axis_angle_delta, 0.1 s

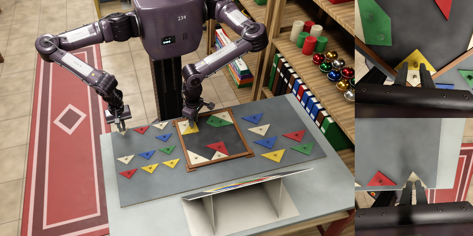R 300 -336 57, 1 0 -100, -2 -100 0, 8. L 385 -14 62, 0 1 -100, 63 -77 0, 24. Base. Camera 1288 -331 1153, -65 17 -74, 31 95 -5

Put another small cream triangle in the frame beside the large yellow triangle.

right position: 2.2 3.8 0.8; rotation: -0.03 0.03 1.00 12.0; gripper: 0.6
left position: 1.7 4.0 0.6; rotation: -0.02 -0.01 -1.00 5.8
base: 0.0 0.0 0.0
